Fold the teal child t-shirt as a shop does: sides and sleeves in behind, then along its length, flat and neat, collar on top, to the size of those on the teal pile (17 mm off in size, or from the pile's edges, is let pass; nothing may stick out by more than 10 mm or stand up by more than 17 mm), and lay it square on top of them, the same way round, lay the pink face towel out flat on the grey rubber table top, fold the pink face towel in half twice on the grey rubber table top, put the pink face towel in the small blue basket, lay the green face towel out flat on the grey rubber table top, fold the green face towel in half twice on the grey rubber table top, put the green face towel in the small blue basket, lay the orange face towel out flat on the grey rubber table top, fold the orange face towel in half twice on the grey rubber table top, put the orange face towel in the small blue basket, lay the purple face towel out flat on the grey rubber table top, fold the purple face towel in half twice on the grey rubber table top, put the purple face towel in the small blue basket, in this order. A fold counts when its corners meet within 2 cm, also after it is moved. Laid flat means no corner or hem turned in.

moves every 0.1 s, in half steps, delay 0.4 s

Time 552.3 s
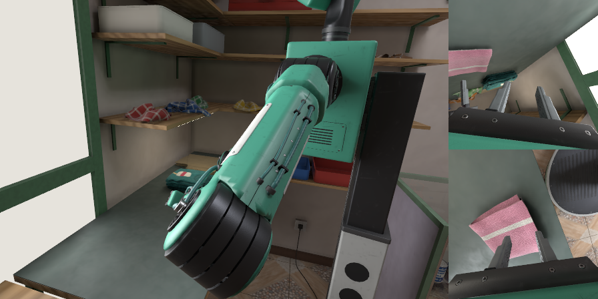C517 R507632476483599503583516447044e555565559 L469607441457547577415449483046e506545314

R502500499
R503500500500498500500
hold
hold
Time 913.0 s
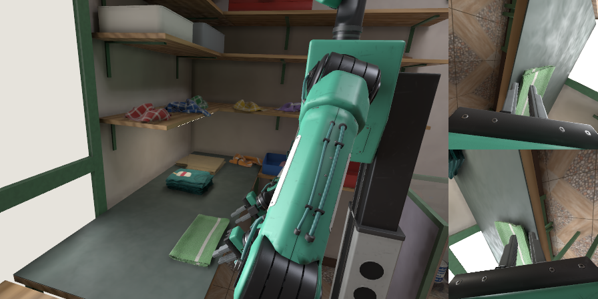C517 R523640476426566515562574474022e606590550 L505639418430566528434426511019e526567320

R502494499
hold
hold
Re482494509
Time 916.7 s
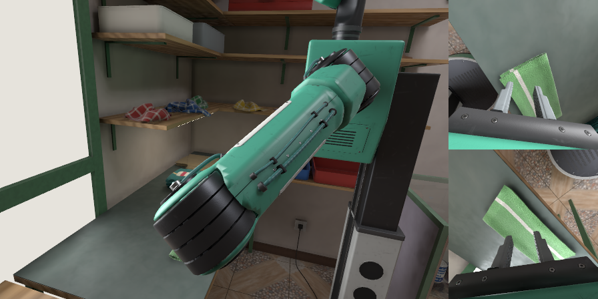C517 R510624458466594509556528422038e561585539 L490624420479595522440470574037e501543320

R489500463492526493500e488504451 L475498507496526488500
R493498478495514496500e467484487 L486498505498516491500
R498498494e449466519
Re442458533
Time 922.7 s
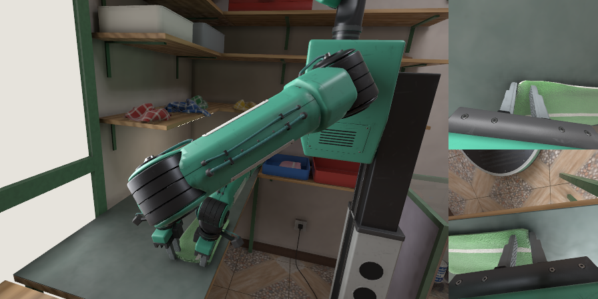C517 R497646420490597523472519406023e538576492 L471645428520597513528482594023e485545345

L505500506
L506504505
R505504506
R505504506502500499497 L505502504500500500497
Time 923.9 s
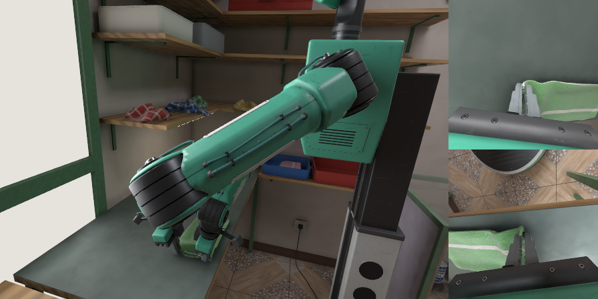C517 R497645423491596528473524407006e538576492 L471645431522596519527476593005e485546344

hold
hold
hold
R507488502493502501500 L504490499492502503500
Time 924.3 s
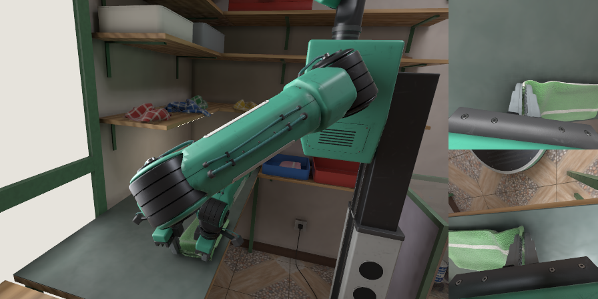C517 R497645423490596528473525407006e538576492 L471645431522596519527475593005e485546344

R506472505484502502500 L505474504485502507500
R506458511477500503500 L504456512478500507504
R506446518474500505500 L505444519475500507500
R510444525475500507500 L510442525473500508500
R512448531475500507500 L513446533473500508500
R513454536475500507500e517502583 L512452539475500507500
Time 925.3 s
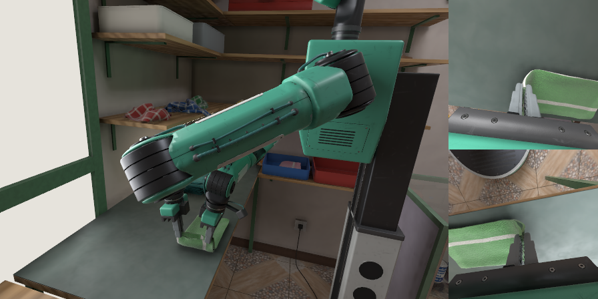C517 R499631428485599504472499404005e541578514 L473631436515599495528501596005e478540355

R519480554476500506500 L520480555476500506500
R517486555478500507500 L519484556478500507500e497496601
R517492555478500507500 L519488556478500507500
R517498555478500507500 L519496556478500507500
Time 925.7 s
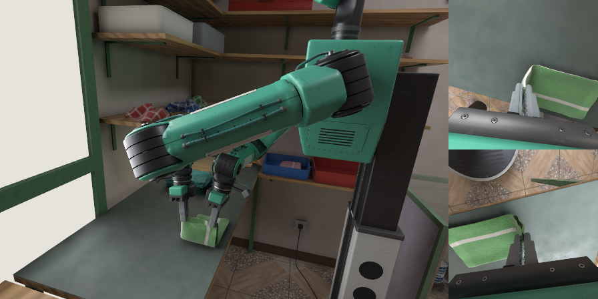C517 R502623438480597486472481406005e547578532 L476623446509597477528520594005e473538372

R517504555478500507500e567484577 L519502554478500507500
R517510555476500508500e568478574 L519508554476500508500
R516514553475500507500 L519512554476500508500
R517520551475500507500 L518518549478500507500
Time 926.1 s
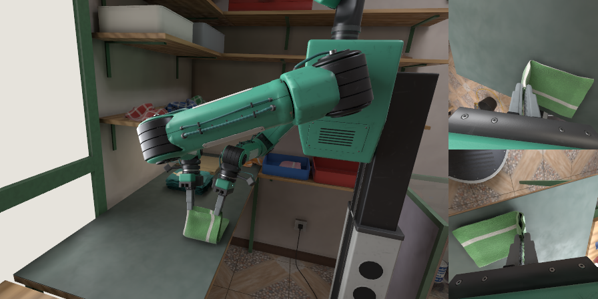C517 R505620449476593472473466410005e560578550 L479619457505593463527535590005e472537393

R516526546478500507500 L516526546478502507500
R513536543482500506500 L515534542482502506500
R512540539486500505500 L514538537488500507500
R510534525491500505500 L510532525492500503500
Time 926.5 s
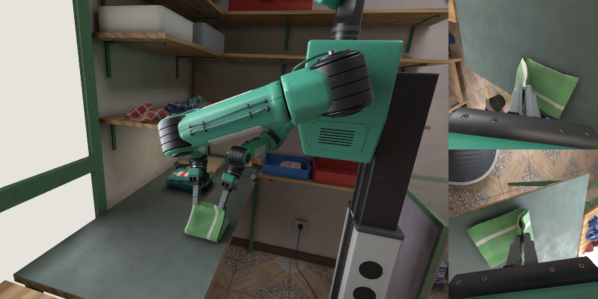C517 R508622462471584454475447419005e575574566 L483621470500583445524554581005e479540415

R507526515494500502500 L507524515496502501500
L504512505
R502502499 L500502500500500503500
L500498497
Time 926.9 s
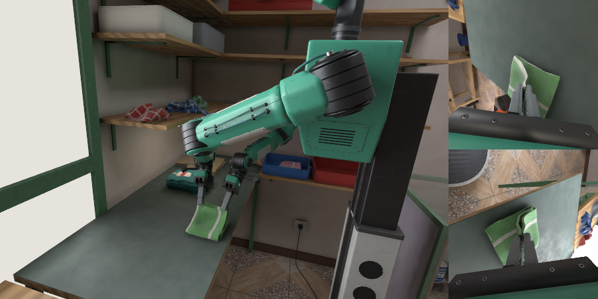C517 R511629473467575443478435427005e587569575 L486628480497575433522566572005e491546434

L503498498500500500500
hold
hold
R502498496 L501498494
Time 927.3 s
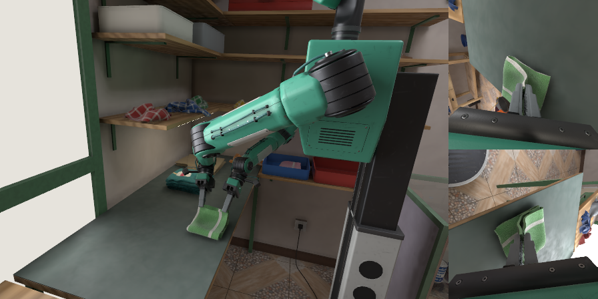C517 R512633475467573441479433429005e589569576 L487632483496573432522567571005e496548438

R501498494 L499498493
hold
hold
hold
R502504503 L503504500
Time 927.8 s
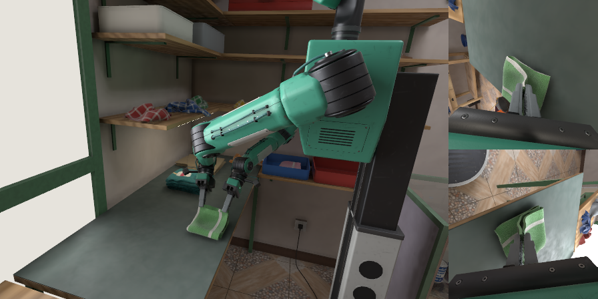C517 R512633475467573441479433429005e589569576 L487632483496573432522567571005e496548438

R503510508 L504510505
R506518511 L503516508500498500500
R505522514 L503520510
R505524514 L503522510
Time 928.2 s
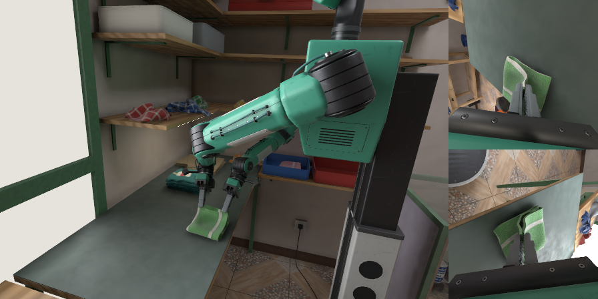C517 R512633474467573441479433429005e589569576 L487632483496573432522567571005e495548438

R504524512 L503522510
R503518508 L502514506
R504512505 L501506502
L502502499
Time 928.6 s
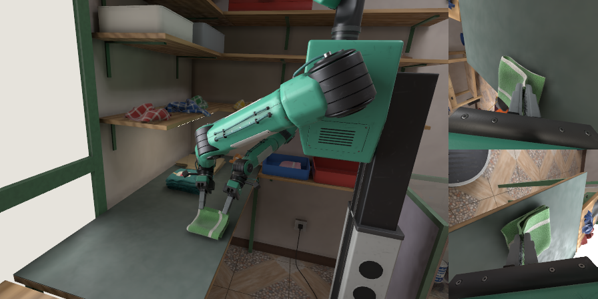C517 R512637477467573441479433429005e590568576 L487635485497573432521567571005e500550441

R502502499
hold
hold
R502498499503500500510 L502498499507500499510
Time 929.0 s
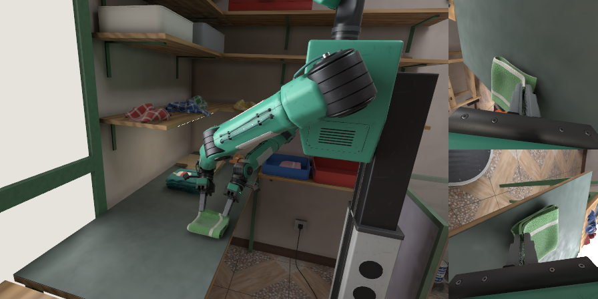C517 R513641479467573441479433429005e591568576 L487639487496573432521567571005e504552445

R502496503504500502512 L503496500515500496512
R505496514 L503494508518500494500e469486476
R508496524502500499504e502478519 L507494515522500493504e471486479
R510490525504500499500e501478517 L507488515525500493500
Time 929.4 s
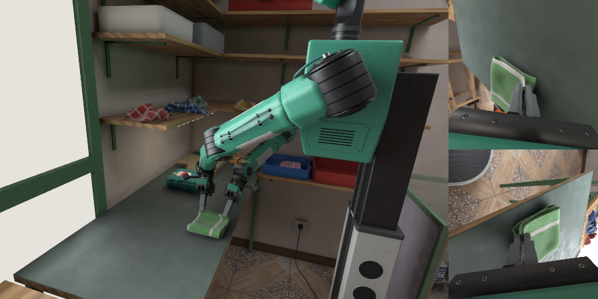C517 R513641480467573440479433429005e591568576 L487639487496573432521567571005e505553445

R508482519510500497503 L506482511527500492504
R507472512515500496500 L502474506527500492500
R503466508516500495504 L501468502527500492504
R503468500522500493500 L499468496522500493500
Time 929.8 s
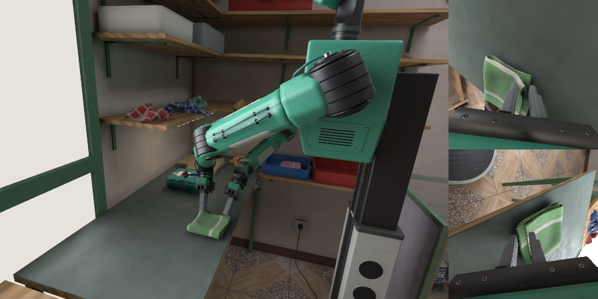C517 R514641484466574442479434428021e592566578 L488639489500583444524554580021e497550439

R499472493527500492500 L500472490518500494505
R496474485527500492500 L496476482516498495500
R495476481527500492504 L493478475516498495500
R497482480522500493500 L493484475515500496500
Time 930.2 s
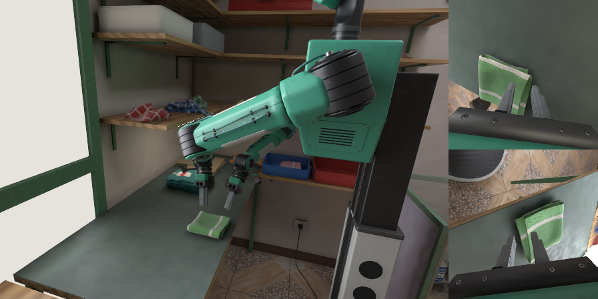C517 R515635487469581451477443421028e592564581 L489633491504592462527536589029e488547428

R496486482515500496500 L497490480510500497500
R500494490 L501494489
R502498496503500500500 L502498496500500500503
hold
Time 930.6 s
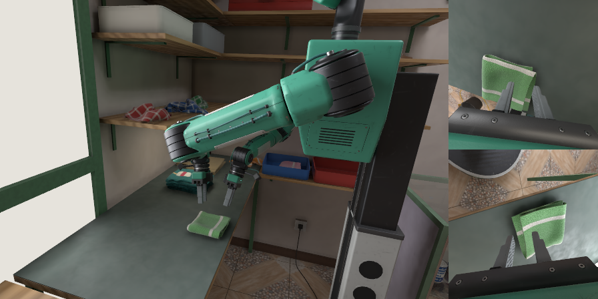C517 R514630484474591468474462411032e584566577 L487628487508596473527523593034e481545416

hold
hold
hold
R501500482505500494496 L498498484506500498500
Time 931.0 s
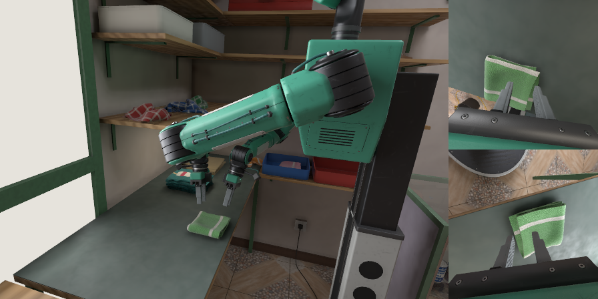C517 R514629482475593473474466410032e580568574 L487627486509597476528520594037e479545410

R499500463510500490493 L492498471512500496504
R497502444516498485493e433522446 L487500457518500494500e482498428
R498506436521498481493e422524432 L486502450524500492508e484498414
R499510440521498481493e425522427 L486502450527500492500
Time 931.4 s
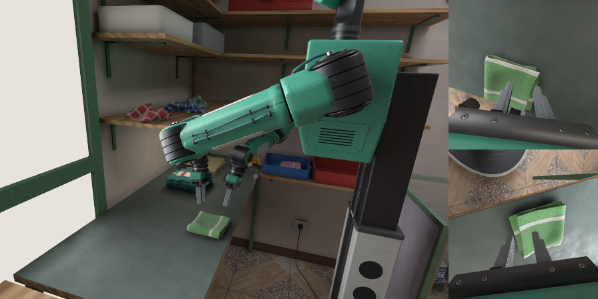C517 R514629482476593473473467409030e580568574 L487627485509597477528520594037e479545411

R499512447518498481493 L489500453525500493510
R500514454514498482494 L490502457525500493500
R499520460509498485500 L489508460524500492500
R499528466507500487497 L492514463524500492500
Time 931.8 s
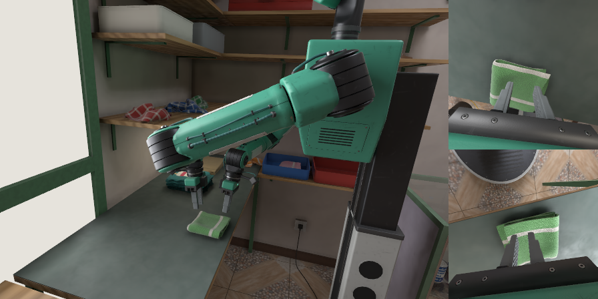C517 R513630471487598485471482406014e567573562 L484628476514599491528504596042e476544396

R499534470507500487500 L491516466525500493503
R501530479505500491500 L495514474521500494500
R500522487504500495500 L496510482515500496500
hold
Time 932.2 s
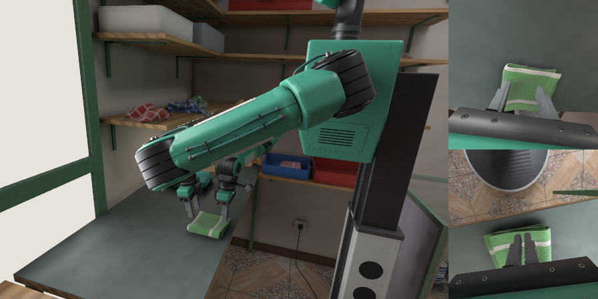C517 R513635461500600494471495404000e556577548 L481629467520598510528485595047e476546376

R503502500 L502500499
hold
hold
hold
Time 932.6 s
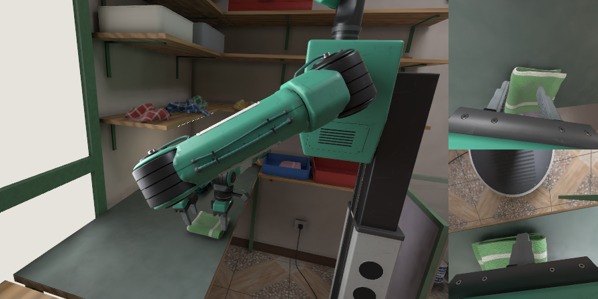C517 R512641457507600498471501404000e553579540 L480632462523594523528471592050e480549364

hold
R501498502 L502498503
R501498504
L502498503
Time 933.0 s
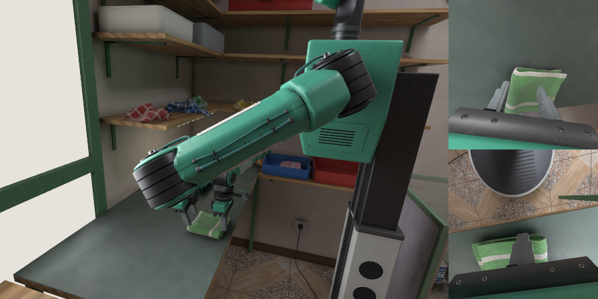C517 R512641457507600498471500404000e553579540 L480632462523594523527471592050e480549363

hold
R502498499
hold
R500500497
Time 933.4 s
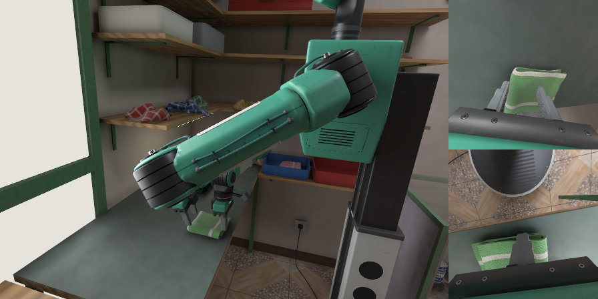C517 R512641457507600498471500404000e553579540 L480632462523594523528471592050e480549363

R499504493500498500500
R501508489
R501512489
R501514492
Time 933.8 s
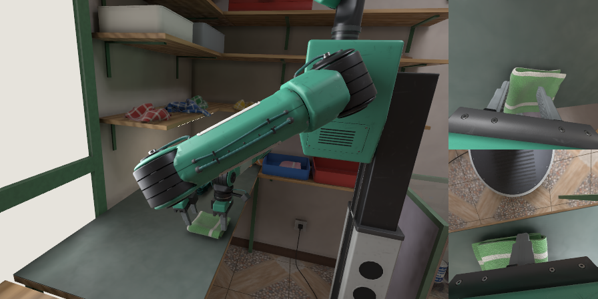C517 R512641457507600498471500404000e553579540 L480632462523594523528471592050e480549363

R501512494
hold
R502502499
hold
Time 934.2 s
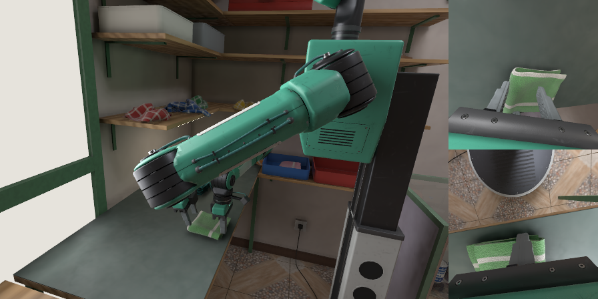C517 R512643455507600498472500404000e553580538 L480632462523594523527471592050e480549363

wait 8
R503498500
hold
R502500499
hold
hold
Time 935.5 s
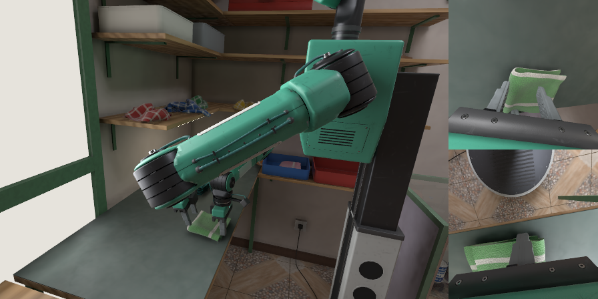C517 R512644454507600498472500404000e553580537 L480632462523594523527471592050e480549363

R503496500499500498500
R504494499
R504498499
R507502499
R507506499
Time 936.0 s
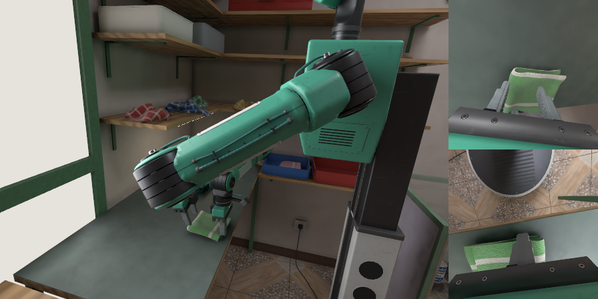C517 R512644454507600498472500404000e553580537 L480632462523594523527471592050e480549363

R504508499
R503508500
R503506500
hold
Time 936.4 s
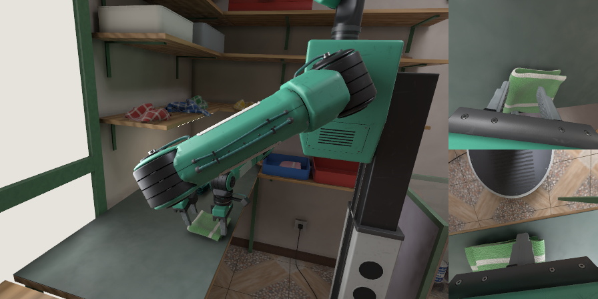C517 R512644454507600498472500404000e553581537 L480632462523594523527471592050e480549363

R503504500
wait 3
R503502500
R503500500
R503500500
R503500500
hold
hold
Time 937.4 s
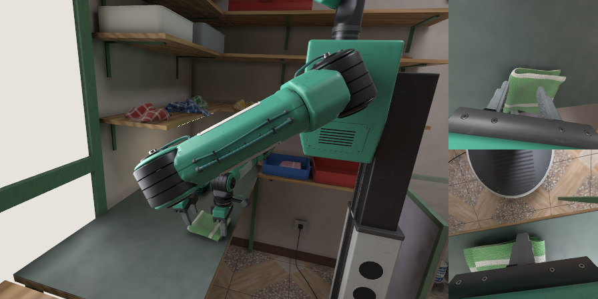C517 R512645454507600498472500404000e553581537 L480632462523594523527471592050e480549364

hold
R501500502
R498500501
R495500504
R492500503
R492500503500500503500
R494500502
R497498502
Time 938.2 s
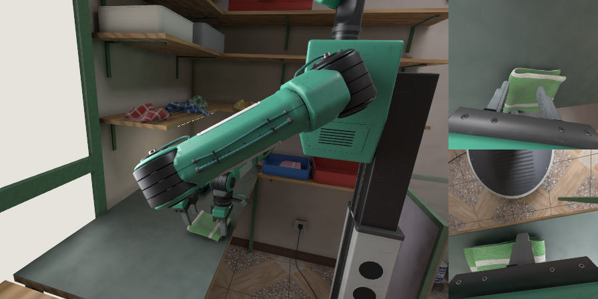C517 R512644454507600498472500404000e553581537 L480632462523594523527471592050e480549363

R497494502
R498490501
R498486501
R501486502
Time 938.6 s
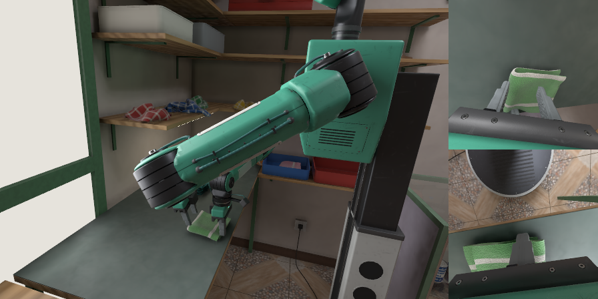C517 R511645454507600498472500404000e553581537 L480632462523594523527471592050e480549363

R503488500
R503492500
hold
hold
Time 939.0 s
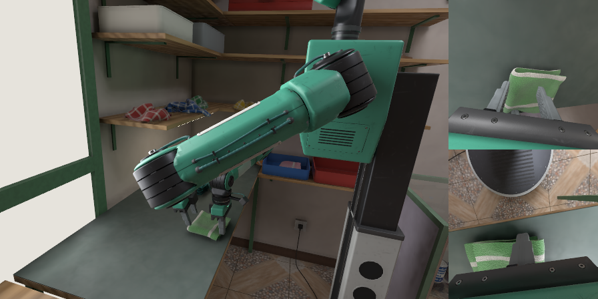C517 R510643455507600498472500404000e552580537 L480632462523594523527471592050e480549363

R501498492
R502498483500502500500
R502498480
R501500482
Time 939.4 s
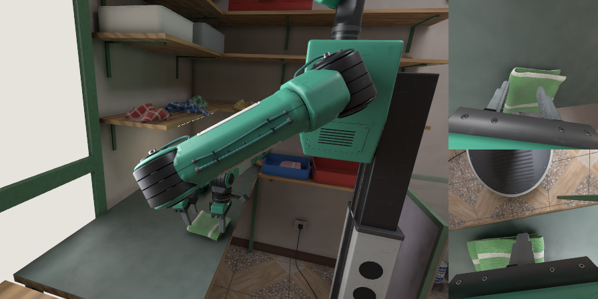C517 R511641455507600498472500404000e552580538 L480632462523594523527471592050e480549363

R501506489
R502510496
R503512500
R503512500
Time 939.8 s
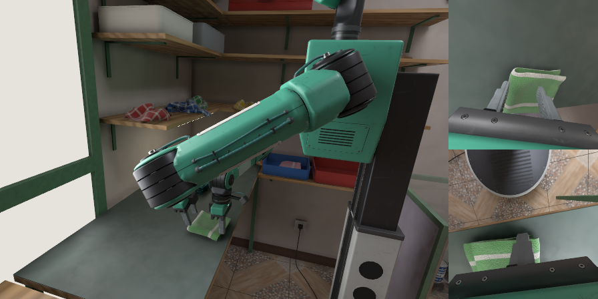C517 R511641452507600498471500404000e552580535 L480632462523594523527471592050e480549363

R503510500
R503508500
R502506499
hold
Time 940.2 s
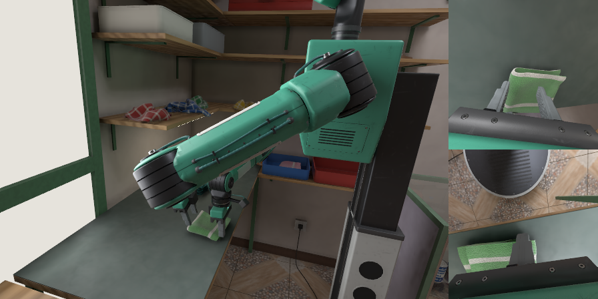C517 R510643450507600498471500404000e552581533 L480632462523594523527471592050e480549363

R503502500
hold
hold
R501498502
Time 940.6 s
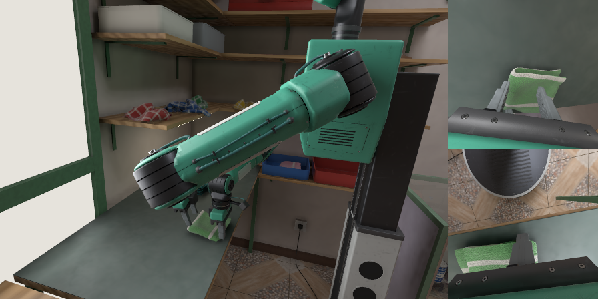C517 R510645450507600498471500404000e552582533 L480632462523594523527471592050e480549363

R501492502501498502500
R502482503
R502472506502500506500
R503470520504500512500e498488527 L503498500
R505474536504500518500e506486541
R508480562506500524500e522484561
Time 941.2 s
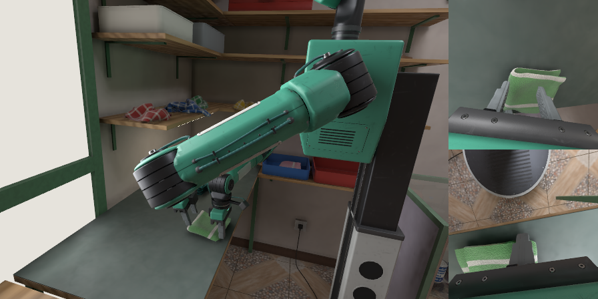C517 R510644450506600498472500404000e552582533 L480632462523594523527471592050e480549363

R512486584508500527500e535482577
R516492592509500528500
R517500591508500527500
R514510580508500527500
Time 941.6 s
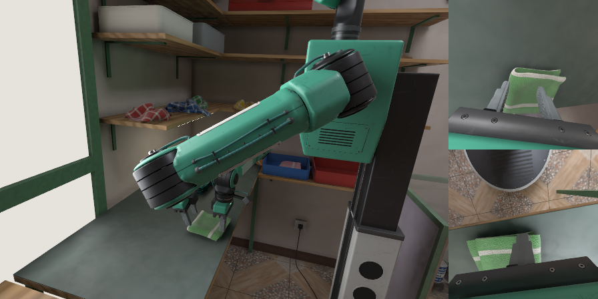C517 R511639454498600501472500404000e552579538 L480632462523594523527471592050e480549363

R510516565508500524500
R507516538505500514500e522490528
R504514515
hold
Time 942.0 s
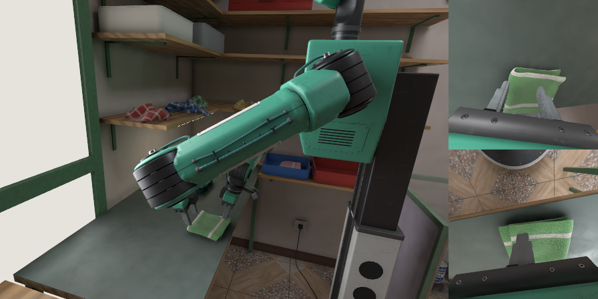C517 R513637473478597506472500404000e562576555 L480632463523594523527471592050e480549363

hold
R503498500
hold
hold
